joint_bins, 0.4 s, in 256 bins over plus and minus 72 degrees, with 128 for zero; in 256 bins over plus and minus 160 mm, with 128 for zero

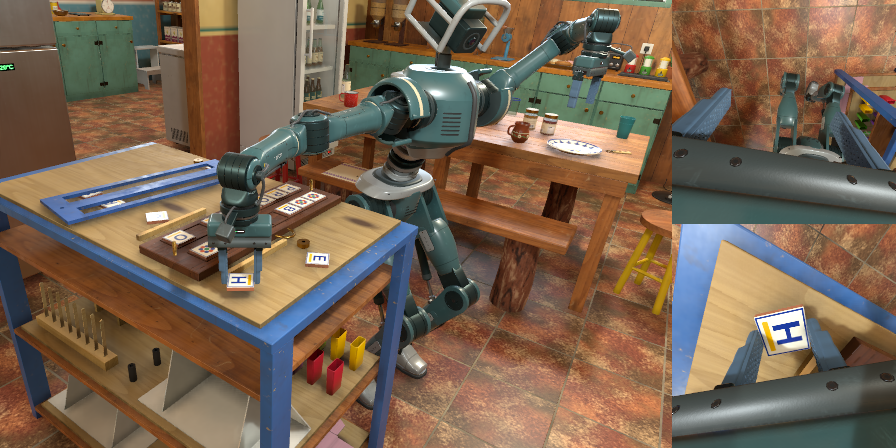R joints 60 87 -55 28 -95 90 156, 222 -807 50, 0 -1 -100, -58 -82 0, 49. L joints 153 49 -119 107 -47 100 -128, 349 228 310, 0 0 -100, 0 -100 0, 110. Torso joints 337. Base. Camera 911 -1235 557, -65 63 -43, 67 74 7

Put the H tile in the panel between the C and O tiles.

144 146 111 148 134 134 89 93 128 128 128 128 128 128 128 255 128 128 128 128
